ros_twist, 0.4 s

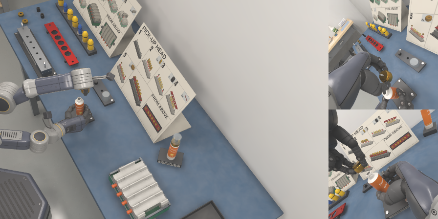R 476 -87 938, 61 73 -29, 77 -64 1, 28, tips 15 26 124, 21 69 125, 4 70 125, -12 68 121, -28 65 109. L 516 -68 1016, 1 0 -100, -41 -91 0, 25, tips 15 -26 124, 25 -65 125, 7 -65 125, -10 -43 56, -22 -42 51. Base. Camera 57 -897 2268, 44 38 -82, 78 -60 14

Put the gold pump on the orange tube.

right_twist: {linear: {x: 0.000, y: 0.000, z: 0.000}, angular: {x: 0.00, y: 0.00, z: 0.00}}
right_gripper: {position: 0.014}
right_thumb: {thumb_x: 0.000, thumb_y: 0.000, thumb_z: 0.000}
right_index: {index_x: 0.000, index_y: 0.000, index_z: 0.000}
right_middle: {middle_x: 0.000, middle_y: 0.000, middle_z: 0.000}
right_ring: {ring_x: 0.000, ring_y: 0.000, ring_z: 0.000}
right_little: {little_x: 0.000, little_y: 0.000, little_z: 0.000}
left_twist: {linear: {x: -0.071, y: -0.030, z: 0.036}, angular: {x: 0.00, y: 0.01, z: 0.69}}
left_gripper: {position: 0.010}
left_thumb: {thumb_x: 0.000, thumb_y: 0.000, thumb_z: 0.000}
left_index: {index_x: 0.000, index_y: 0.000, index_z: 0.000}
left_middle: {middle_x: 0.000, middle_y: 0.000, middle_z: 0.000}
left_ring: {ring_x: 0.000, ring_y: 0.000, ring_z: 0.000}
left_little: {little_x: 0.000, little_y: 0.000, little_z: 0.000}
cmd_vel: {linear: {x: 0.000, y: 0.000}, angular: {z: 0.000}}
